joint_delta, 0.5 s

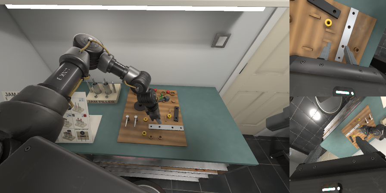R joints 151 41 -79 138 -68 59 -138, 266 -183 488, 11 16 -98, 20 96 18, 110. L joints 96 22 -122 110 -39 -11 -75, 496 80 75, 14 -34 -93, -92 -39 0, 43. Torso joints 809. Base. Head 21 46. Camera 125 29 646, 64 25 -72, 36 -93 0

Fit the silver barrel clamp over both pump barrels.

R500499500499500500500500 L472418508453486505499500 E499500
